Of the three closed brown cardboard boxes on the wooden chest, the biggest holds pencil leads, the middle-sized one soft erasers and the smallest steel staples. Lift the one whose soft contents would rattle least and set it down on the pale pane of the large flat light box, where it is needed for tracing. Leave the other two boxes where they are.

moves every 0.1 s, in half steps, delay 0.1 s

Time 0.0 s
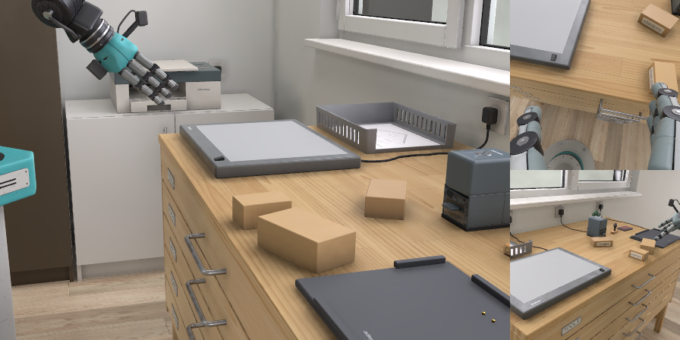C515 R451548559563572530549494413106t500436622i519562623m500562623r481562623

hold
R515502499500502500500
R537504496502504499500
R563506494501508497500
R584508491503510497500
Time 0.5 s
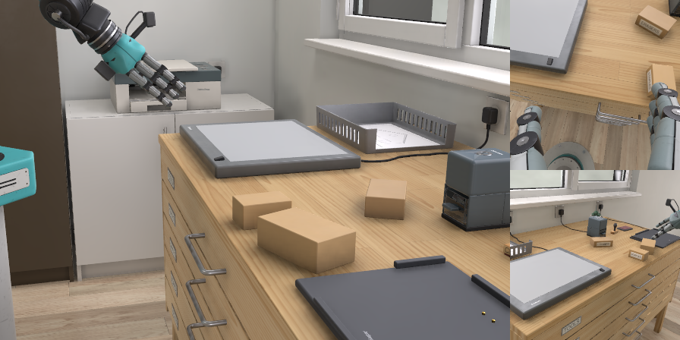C515 R456549559563572529547494412106t500436622i519562623m500562623r481562623

R598510491503512497500
R604512489503514497500
R604514491503514495500
R604516491503512495500
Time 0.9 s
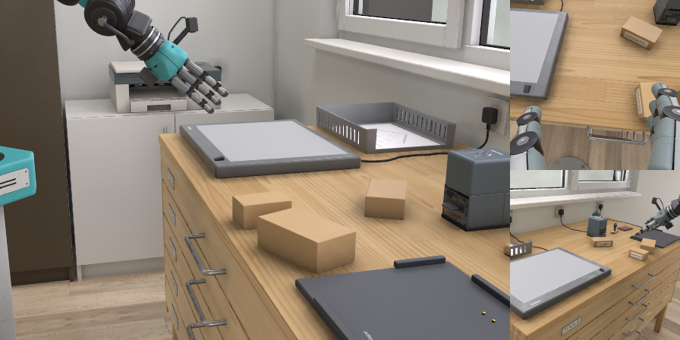C515 R474551557567570526540495408106t500436622i519562623m500562623r481562623

R604516491503512495500
R604518489503514495500
R604520489503514495500
R602522491503514495500
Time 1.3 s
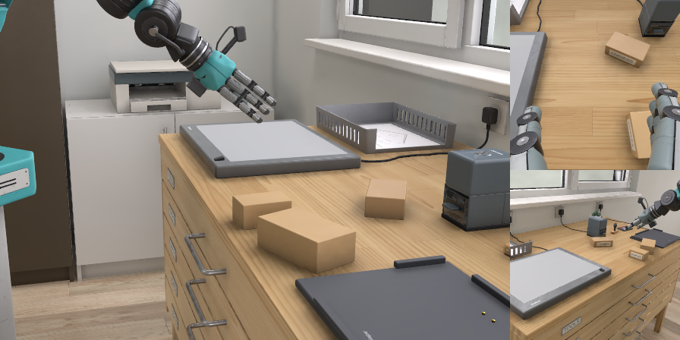C515 R500555555571567520530497405106t500436622i519562623m500562623r481562623

R602522491503514495500
R602524489503514495500
R602526489503512495500
R602526489503512495500
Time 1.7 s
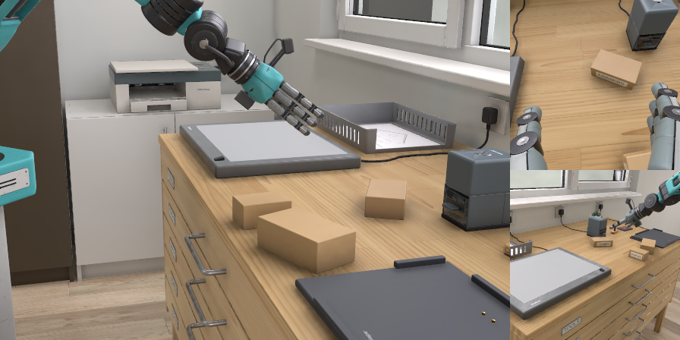C515 R522560553575565514520498402106t500436622i519562623m500562623r481562623

R602528491503514495500
R602532489503514495500
R596532491501512496500
R587532490501512496500
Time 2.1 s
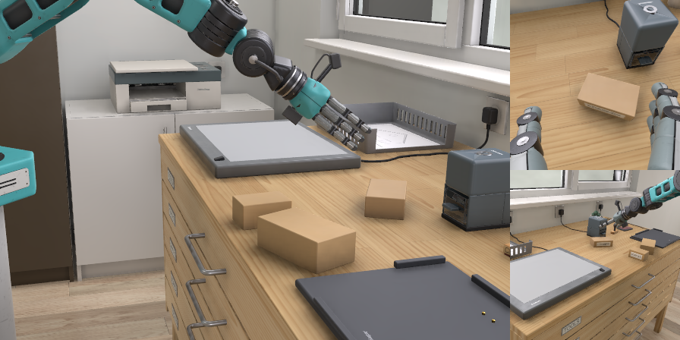C515 R544567551578562509511500401106t500436622i519562623m500562623r481562623

R571528493501510496500
R555526494501508496500
R534516495
R514508497499502498500
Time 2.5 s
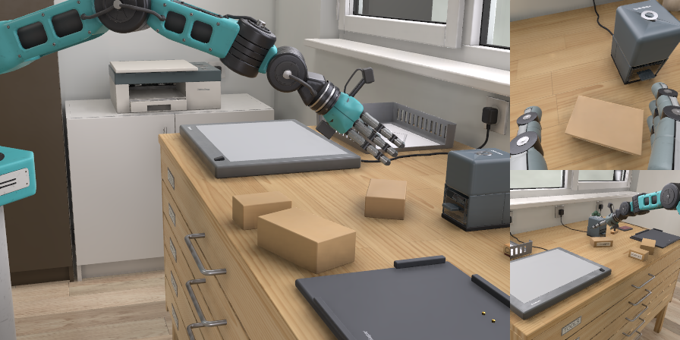C515 R558572550579561504505500400106t500436622i519562623m500562623r481562623

hold
hold
R503500501502502499500
R516502505505504496500
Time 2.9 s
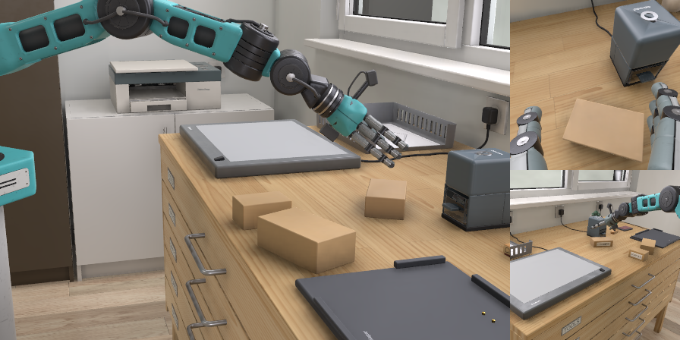C515 R559573550580560503504500400106t500436622i519562623m500562623r481562623

R530508509510504492500
R542516511513506487500
R547522514515508487500
R542526513515508487500
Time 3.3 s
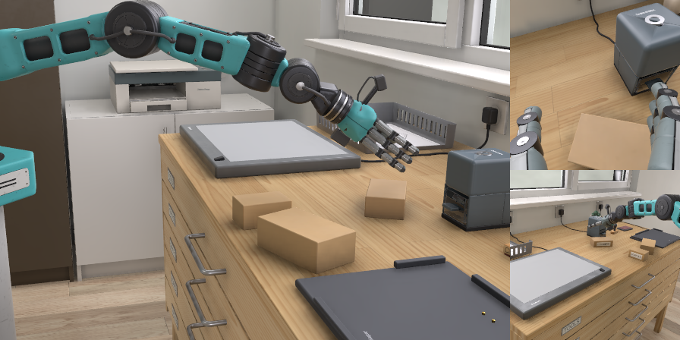C515 R566575552584555504500508400106t500436622i519562623m500562623r481562623

R533530510513508487500
R522534510508506491500
R513536508
R506528504
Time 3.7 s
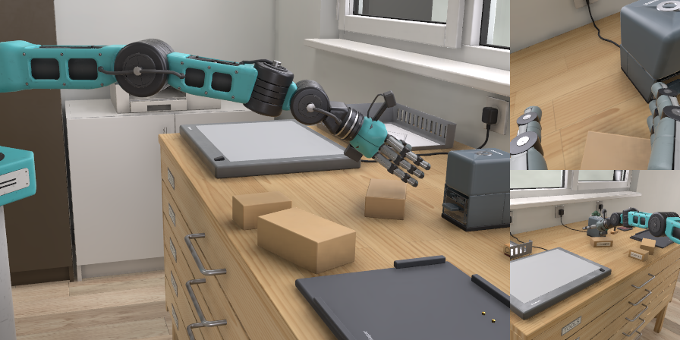C515 R572581554587549504496515401106t500436622i519562623m500562623r481562623

R501522502
R489512504499496504500
R473506507499494511500
R456500513499490515500
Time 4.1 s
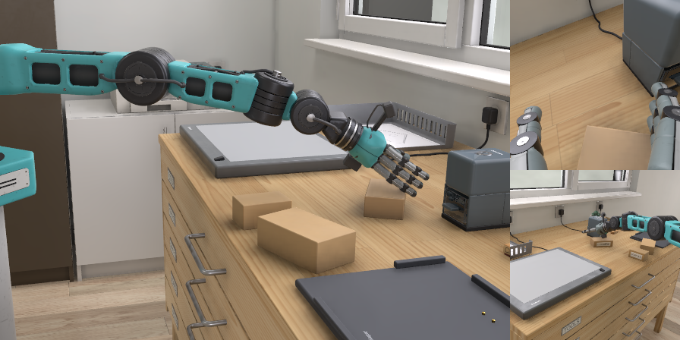C515 R571585555586550505498515401106t500436622i519562623m500562623r481562623

R443504519497488522500
R430504525496486527500
R424506531495484529500
R421506535494482532500
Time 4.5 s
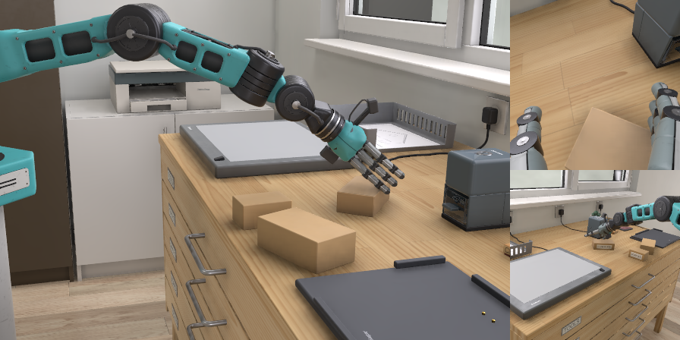C515 R558586560576564511505512401106t500436622i519562623m500562623r481563623

R422506538493480530500
R426506537490480527500
R435502532487478525500
R455488511486476521500
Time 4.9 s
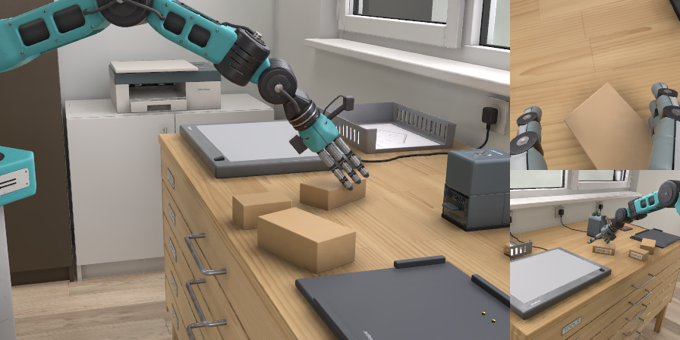C515 R543588566562577516515508402106t500436622i519562623m500562623r481564623

R477474487485476518500r500498501
R491468478485478513500
R496472480489482510500r500499500
R497478484490486509500
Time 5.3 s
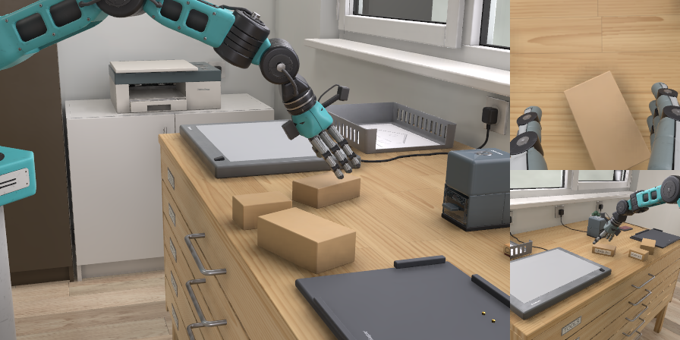C515 R536583565548586516533499406106t500436622i519562623m500562623r481562623

R498484488494488508500r500501500
R500492494
R501498496498498501500
hold
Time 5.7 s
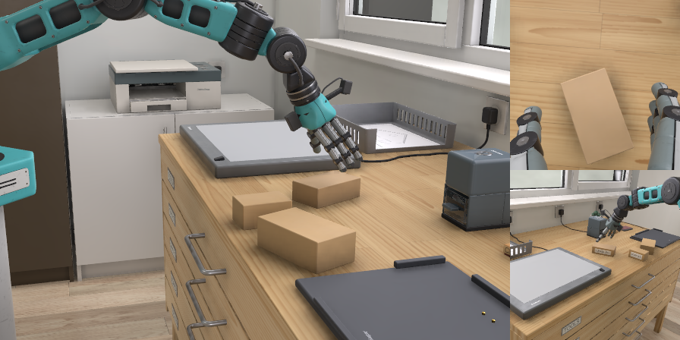C515 R536580563543589516540498408106t500436622i519562623m500562623r481563623

hold
R496506499500494500500t500501500i500499500m500499500r500498500
R493512498500486500500t500505500i500495500m500495500r500494500
R492518494500478500500t500508500i500492500m500492500r500491500
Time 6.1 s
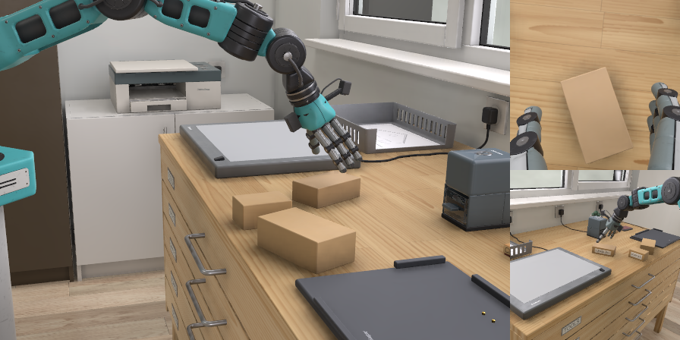C515 R535581563542589517543497410106t500437622i519562623m500562623r481562624

R492522496497474499500t500510500i500490500m500490500r500490500
R493524498497474499500t500505502i500498501m500498501r500499501
R495526497500478500500t500498499i500501499m500501499r500501499
R498528494500482500500t500500499i500499499m500499499r500499499
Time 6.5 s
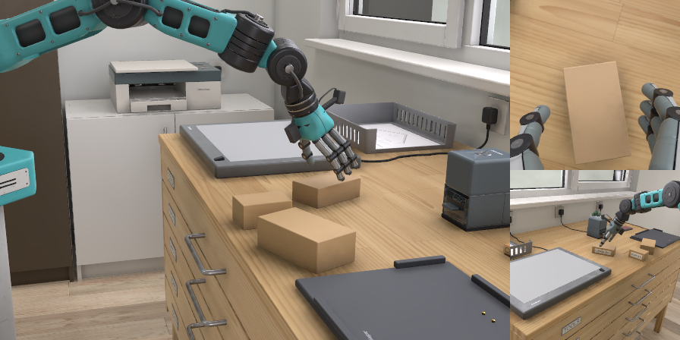C515 R533585562539589523558495419095t500445623i519554624m500554624r481554624

R497532499500488500500t500502499r500498499
R497532499500494500500t500504500i500496500m500496500r500497500
R497534497t500505501i500497501m500497501r500498501
R499526498t500514501i500492501m500492501r500492501
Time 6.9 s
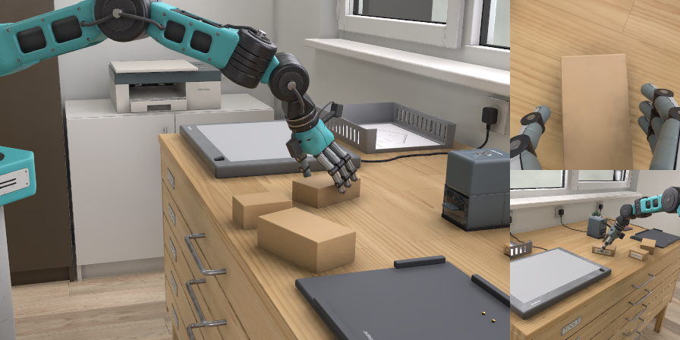C515 R533592562537589526564496424091t500446622i519552623m500552623r481552623

R500518500t500501500i500499500m500499500r500499500
R500510500t500503500i500498500m500498500r500499500
Rt500495498i500503499m500503499r500503499
Rt500497499
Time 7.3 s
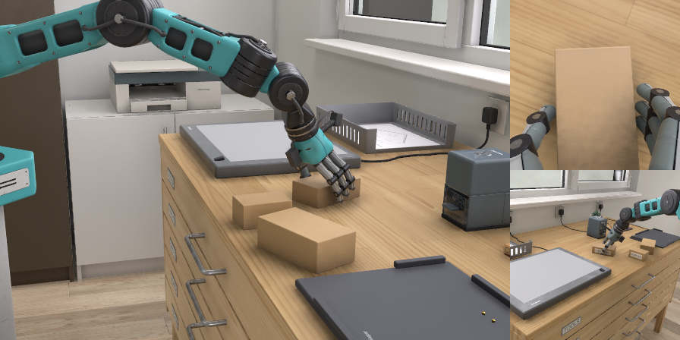C515 R533596562537589526564496424084t500450622i519549623m500549623r481550624

Rt500497499
Rt500502500i500498500m500498500r500500499
Rt500506500i500495500m500495500r500496500
Ri500494500m500494500r500495500
Rt500504500i500495500m500495500r500495500
Ri500495500m500495500r500495500
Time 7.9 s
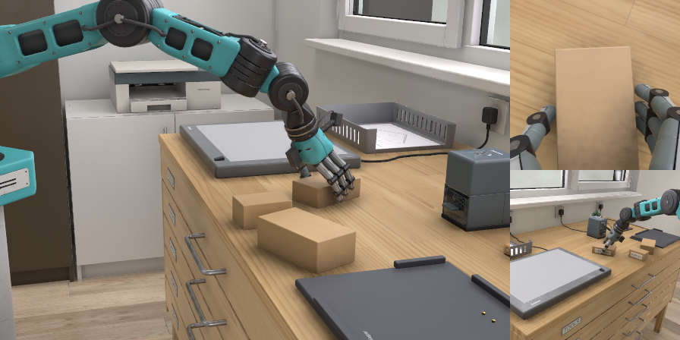C515 R533595562537589526564496423078t500453622i519545623m500545623r481547623

Rt500501500i500494500m500494500r500495500
Rt500502500r500495500
Rt500503500i500495500m500495500r500495500
Rt500504500i500500501m500500501r500495500
Rt500504500i500501500m500501500r500495500
Rt500504500r500495500
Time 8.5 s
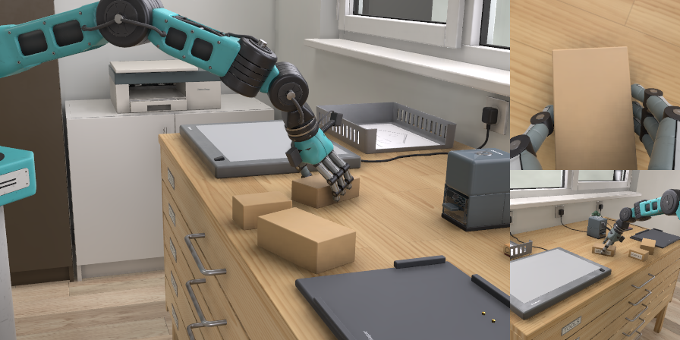C515 R533595562537589526564496423069t500455622i519540623m500539623r481540623

Rt500501500i500499500m500499500r500499500
Rt500510500i500495500m500495500r500495500
Rt500519499i500489500m500489500r500490500
Rt500526496i500486499m500486499r500486499
Rr500486499
R500498500t500527496i500486499m500486499r500484499
R499484498
R500466500t500526496
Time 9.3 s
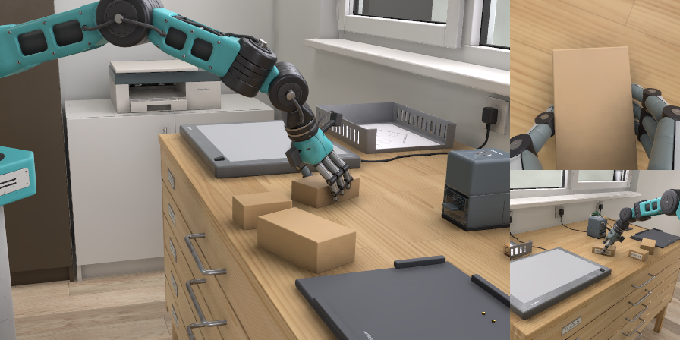C515 R533595562537589526564496423065t500459622i519539623m500538623r481538623

R500446500r500484498
R500434500
R499438498
R500452500
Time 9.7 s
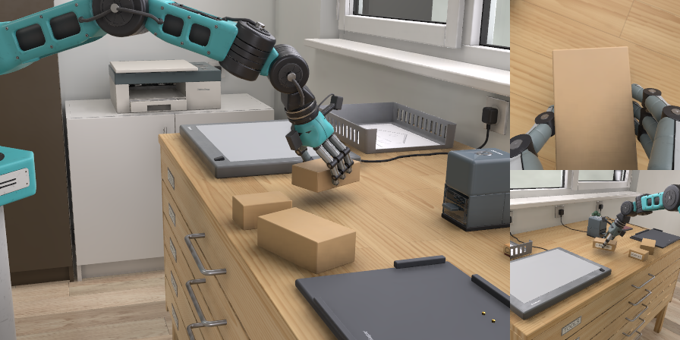C515 R533586562537589526564495423065t500459622i519539623m500538623r481538623

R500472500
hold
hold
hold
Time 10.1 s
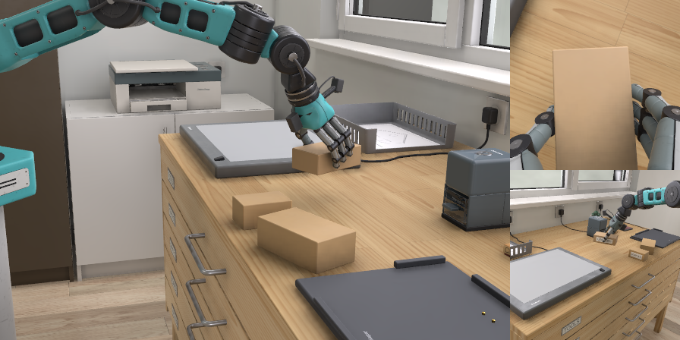C515 R533579562537589526564495423065t500459622i519539623m500538623r481538623

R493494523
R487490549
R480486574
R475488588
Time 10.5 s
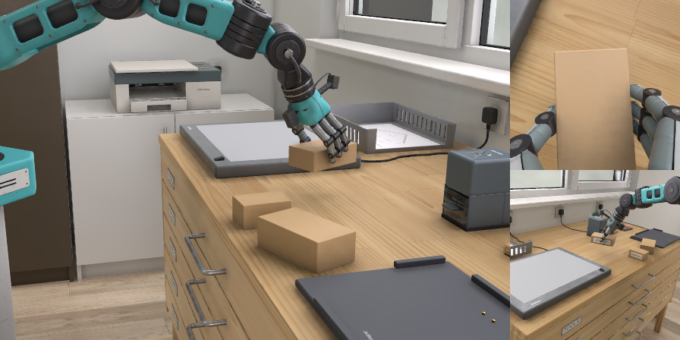C515 R531578568537589526564495424060t500462622i519535623m500536623r481537623

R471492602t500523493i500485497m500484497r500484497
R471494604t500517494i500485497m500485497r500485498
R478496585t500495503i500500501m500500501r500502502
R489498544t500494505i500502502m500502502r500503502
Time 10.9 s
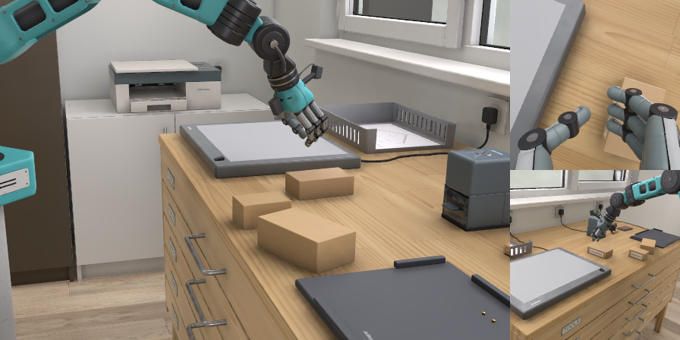C515 R525576590537589526564495424012t500490616i519517621m500517621r481515620

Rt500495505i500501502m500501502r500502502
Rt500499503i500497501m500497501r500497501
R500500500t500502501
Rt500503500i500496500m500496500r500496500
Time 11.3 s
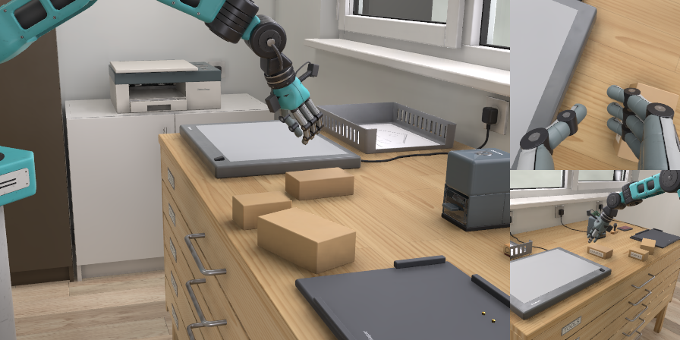C515 R524576593537589526564495423020t500484621i519519623m500518623r481518623

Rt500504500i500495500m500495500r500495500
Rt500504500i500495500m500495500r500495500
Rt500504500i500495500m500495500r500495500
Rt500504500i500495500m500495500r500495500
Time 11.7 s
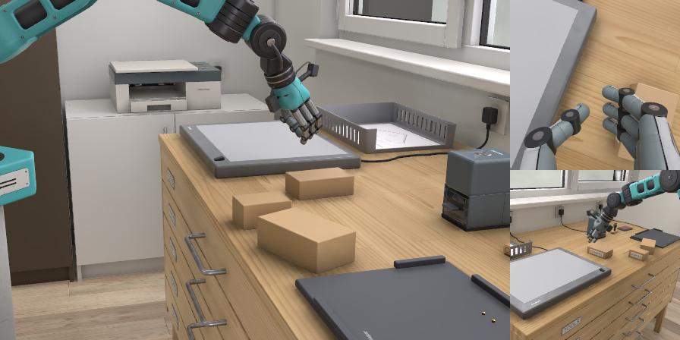C515 R524576593537589526564495423012t500487621i519514623m500514623r481513623

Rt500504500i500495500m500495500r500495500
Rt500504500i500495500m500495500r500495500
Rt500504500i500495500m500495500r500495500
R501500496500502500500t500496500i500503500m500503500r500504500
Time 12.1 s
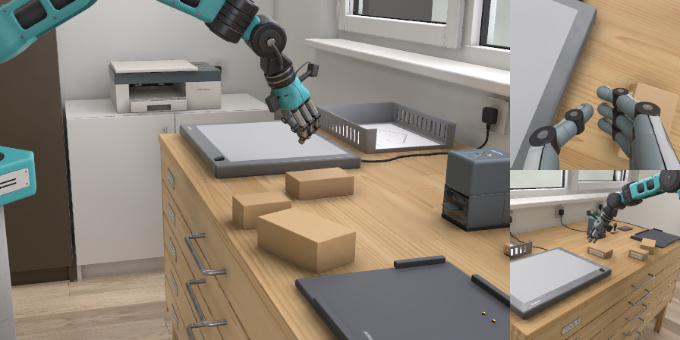C515 R524576593537589526564495423002t500491621i519509623m500508623r481508623

R504500480500510500500t500491500i500507500m500508500r500508500
R508498460500518500500t500488500i500511500m500512500r500512500
R513496443503524501500t500487500i500513500m500513500r500513500
R514494434503528501500t500487500i500513500m500513500r500513500
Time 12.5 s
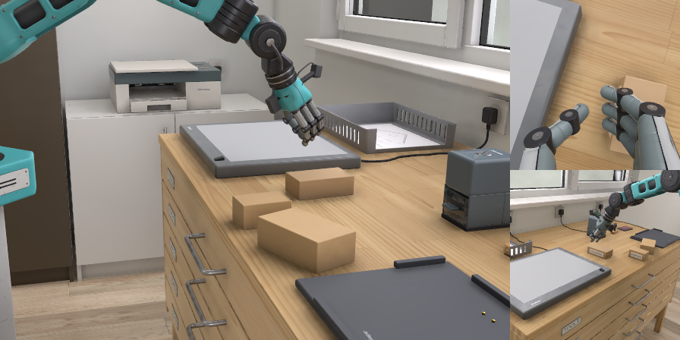C515 R525576587539589523557496418016t500485621i519515623m500515623r481515623

R515498432500530500500t500486500i500513500m500512500r500513500
R514504441500528500500t500486500i500513500m500512500r500513500
R510514453503522501500t500486500i500513500m500512500r500513500
R505516471502516499500t500486500i500513500m500513500r500513500
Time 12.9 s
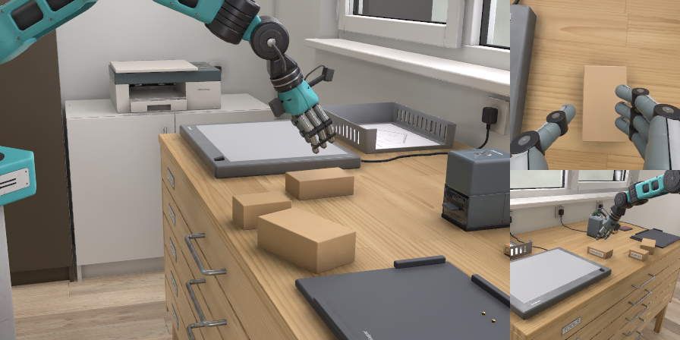C515 R529576573543589515539497408044t500470622i519529623m500529623r481529623

R502510487t500487500i500512500m500513500r500513500
Rt500487500i500512500m500513500r500512500
R500500500t500486500i500512500m500512500r500512500
Rt500487500i500512500m500512500r500512500
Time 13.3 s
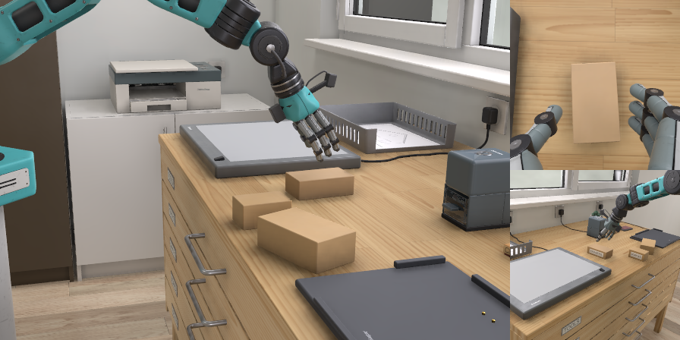C515 R529578571544589514534498406072t500457622i519543624m500543624r481543624

Rt500488500i500512500m500512500r500512500
Rt500487500i500511500r500509500
Rt500490500i500510500m500507500r500507500
Rm500507500r500507500
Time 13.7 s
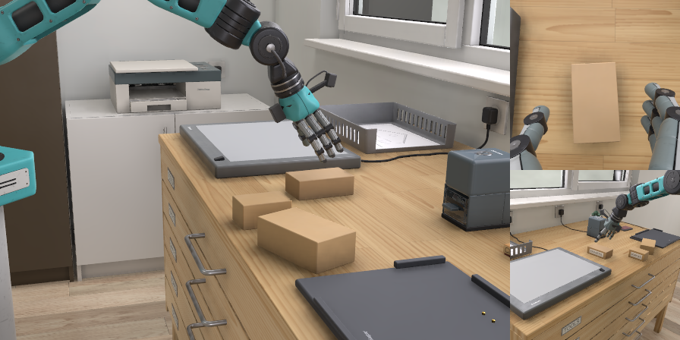C515 R529578571544589514534498406099t500443622i519558624m500557624r481557624

Rt500496500
Rt500497500i500501500
R500506500t500503500i500498500m500497500r500497500
R503526501t500508500i500494500m500493500r500493500
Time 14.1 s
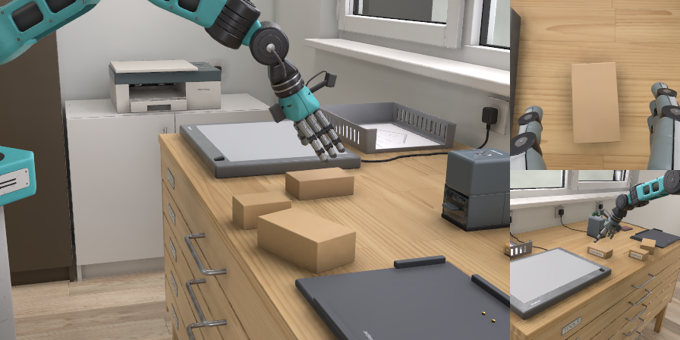C515 R529578571544589514534498406106t500437622i519563623m500563624r481563623

R503546503t500511500i500491500m500490500r500490500
R503556503t500510499i500490499m500490499r500490499
R503554501t500506500i500496500m500497500r500497500
R503550501t500504501m500499500r500499500
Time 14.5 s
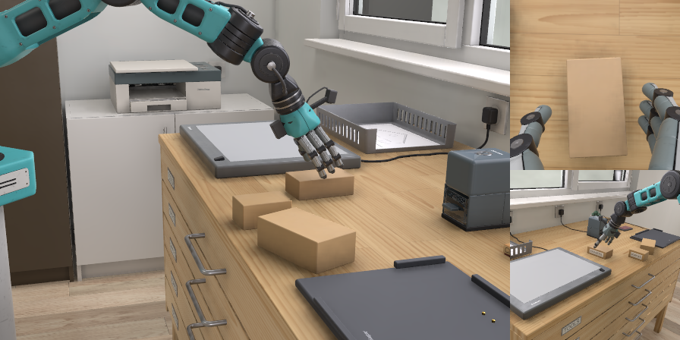C515 R530587571544589514534498406089t500448622i519552624m500551624r481551624

R503538501t500495500i500500499m500500499r500500499
R502528499t500498499i500496499m500497499r500497499
R500518500t500501499m500496500r500496500
R500510500t500504499i500497500m500497500r500497500
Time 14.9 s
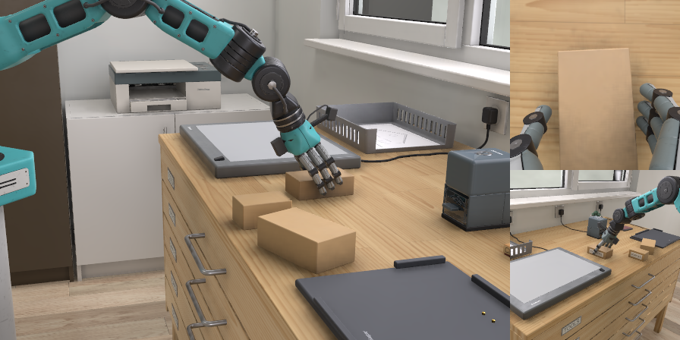C515 R530595571544589514534498406089t500447623i519550623m500550623r481550623

Rt500505501i500497501m500497501r500497501
R500500500t500499500i500499501m500499500r500499500
Rt500501500
Rt500504500i500497500m500498500r500498500
Rt500501500i500499500m500499500r500499500
Rt500504500i500497500m500496500r500496500
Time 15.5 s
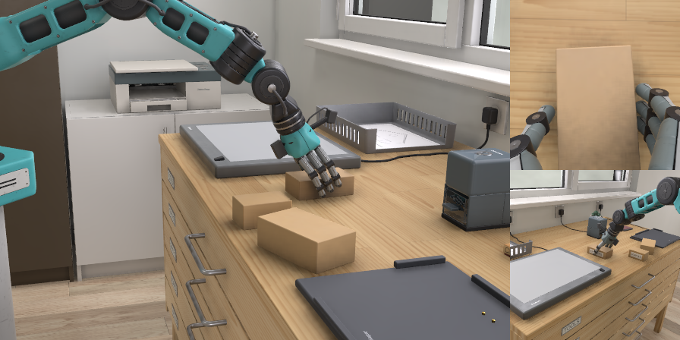C515 R530596571544589514534498406082t500450622i519547624m500547623r481547623

Rt500504500i500496500m500496500r500496500
Rm500496500r500496500
Ri500496500m500496500r500496500
Rt500503500i500496500m500496500r500496500
Ri500496500m500496500r500496500
Rt500503500i500501500m500501500r500495500
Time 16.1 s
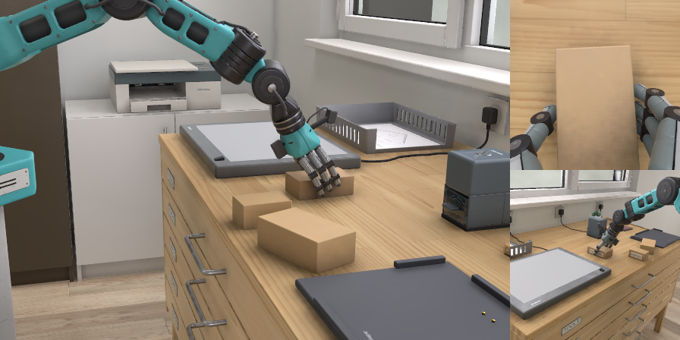C515 R530596571544589514534498406072t500455622i519542623m500542623r481541623

Rt500504500r500495500
Rm500502500r500500499
Rt500504500
Rt500507500i500496500m500495500r500495500
Rt500516498i500491500m500490500r500489500
Rt500524496i500486499m500486499r500484499
Rt500524496
Rt500525496i500487499m500486499r500483499
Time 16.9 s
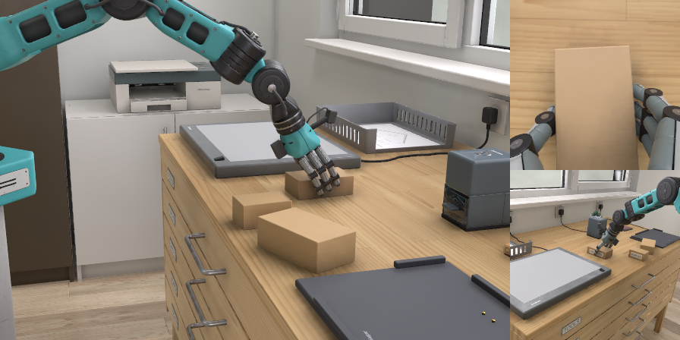C515 R530596571544589514534498406065t500460622i519540623m500539623r481539623

hold
R500494500
R500480500
R500462500
R500442500
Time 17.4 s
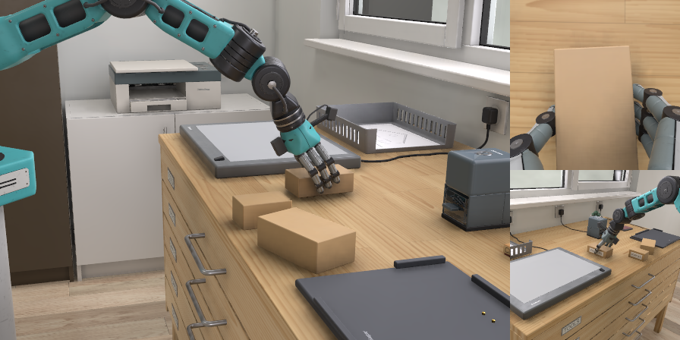C515 R530593571544589514534498406065t500460622i519540623m500539623r481539623

R500436500
R500440500
R500456500
R500476500
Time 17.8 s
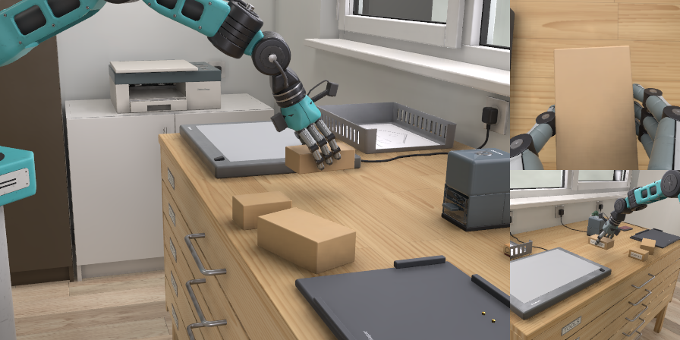C515 R530582571544589514534498406065t500460622i519540623m500539623r481539623

hold
R500498500
hold
R498496507
R492494528
R486490553
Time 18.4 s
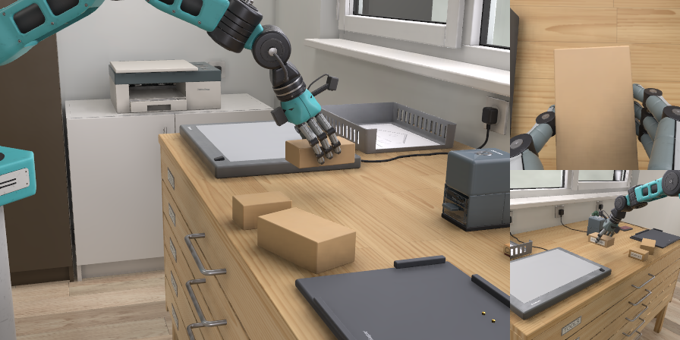C515 R530579572544589514534498406065t500460622i519540623m500539623r481539623

R478486579
R475484595
R471488604
R471490604
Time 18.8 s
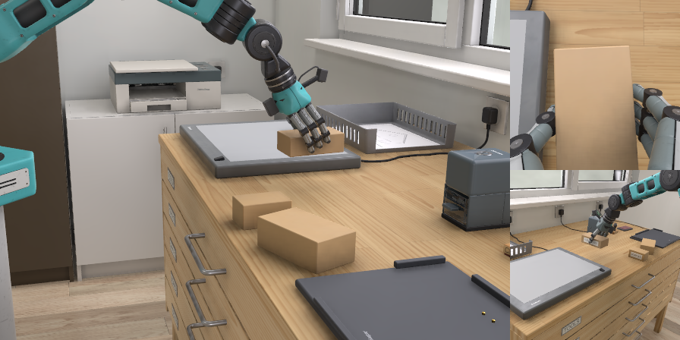C515 R526577587544589514534498406065t500460622i519540623m500539623r481539623

R470494607501500502500
R470496607
R470498607
R470498607
